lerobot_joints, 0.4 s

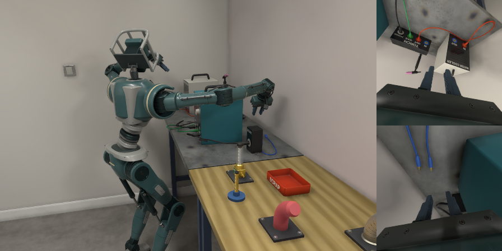R joints 104 60 -105 58 126 -78 -66, 571 -426 1034, 26 46 -85, -88 48 -1, 33. L joints 130 70 -86 117 97 -83 36, 441 269 1248, 68 -19 -71, 26 97 -1, 26. Torso joints 384. Base. Camera -775 -1403 1487, 61 73 -30, 76 -65 -3
{"right_j1.pos": 104.5, "right_j2.pos": 59.9, "right_j3.pos": -104.6, "right_j4.pos": 58.1, "right_j5.pos": 126.1, "right_j6.pos": -77.9, "right_j7.pos": -66.5, "right_grip.pos": 30, "left_j1.pos": 129.9, "left_j2.pos": 70.0, "left_j3.pos": -85.9, "left_j4.pos": 116.7, "left_j5.pos": 96.8, "left_j6.pos": -83.0, "left_j7.pos": 35.9, "left_grip.pos": 24, "t1.pos": 383.5, "forward.pos": 0.0, "left.pos": 0.0, "turn_left.pos": 0.0}

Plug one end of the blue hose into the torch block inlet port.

{"right_j1.pos": 99.1, "right_j2.pos": 59.4, "right_j3.pos": -109.4, "right_j4.pos": 52.8, "right_j5.pos": 129.0, "right_j6.pos": -75.8, "right_j7.pos": -78.6, "right_grip.pos": 30, "left_j1.pos": 130.1, "left_j2.pos": 69.9, "left_j3.pos": -85.8, "left_j4.pos": 116.5, "left_j5.pos": 96.9, "left_j6.pos": -83.1, "left_j7.pos": 35.9, "left_grip.pos": 24, "t1.pos": 382.0, "forward.pos": 0.0, "left.pos": 0.2, "turn_left.pos": 0.0}
